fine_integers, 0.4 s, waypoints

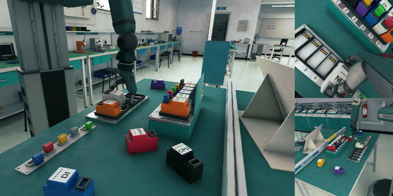R 449 101 860, -63 -25 -74, 68 29 -67, 69, tips 16 5 124, 21 88 125, 4 89 125. Base. Camera 1058 -343 1128, -66 67 -34, 71 71 3
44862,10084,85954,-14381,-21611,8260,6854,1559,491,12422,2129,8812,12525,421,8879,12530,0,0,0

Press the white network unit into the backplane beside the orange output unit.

44641,9897,84984,-14420,-21832,8157,5341,1702,3393,12154,2084,7097,12461,428,7925,12411,-3,0,-6
